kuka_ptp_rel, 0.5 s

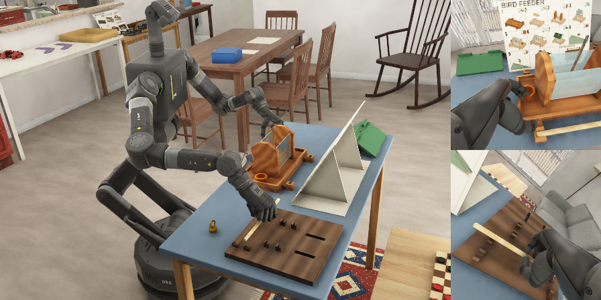R joints 43 65 -38 72 59 -54 19, 537 -561 49, -2 1 -100, 96 -30 -2, 0, tips 18 37 105, 19 56 108, 6 43 69, -10 40 61, -21 40 55. L joints 32 21 -36 108 33 -69 51, 486 15 69, -5 -52 -85, -100 9 0, 55, tips 15 -12 125, 24 -81 126, 6 -82 125, -10 -40 66, -21 -39 60. Torso joints 272. Base. Camera 740 -1654 860, -24 86 -44, 97 23 -8

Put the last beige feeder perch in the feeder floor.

R: PTP_REL {A1 9.59, A2 -9.22, A3 -4.96, A4 5.23, A5 -7.15, A6 -15.35, A7 10.47}
R: SET_middle({middle_x 0.1, middle_y 0.1, middle_z -4.1})
R: SET_ring({ring_x 0.1, ring_y 0.4, ring_z -3.0})
R: SET_little({little_x -0.5, little_y 0.9, little_z -2.3})
L: PTP_REL {A1 -0.04, A2 -0.05, A3 -0.06, A4 -0.06, A5 -0.09, A6 0.04, A7 0.00}
L: GRIP(55.2)
